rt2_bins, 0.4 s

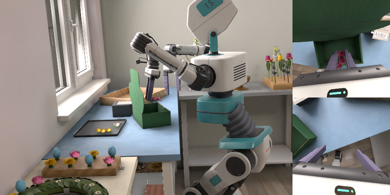R 416 -144 121, 0 0 -100, 0 -100 0, 128. L 411 136 134, 13 15 -98, 75 -66 0, 28. Base. Camera -704 1744 543, 56 -80 -20, -82 -56 -7

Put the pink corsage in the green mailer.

0 128 128 128 128 128 128 0 132 133 91 128 128 130 202 128 128 128
